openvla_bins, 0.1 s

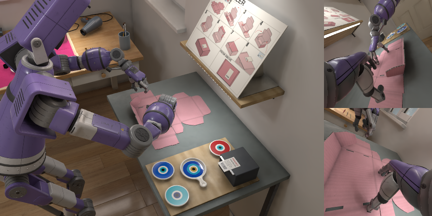R 27 48 1565, 2 73 69, 15 -68 72, 96, tips 14 -11 123, 21 103 125, 4 101 125, -12 103 122. L -107 -83 1638, 26 80 54, -74 -19 64, 35, tips 15 -12 111, 15 -81 112, 6 -43 75, -10 -40 66. Base. Camera 1891, 0 -75 -66

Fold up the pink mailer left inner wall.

128 128 128 128 128 128 222 128 128 128 128 128 128 127 129 129 128 128 128 129 122 141 138 130 133 93 128 128 128 128 128 128 128 128 128 128 128 128 128 128 128
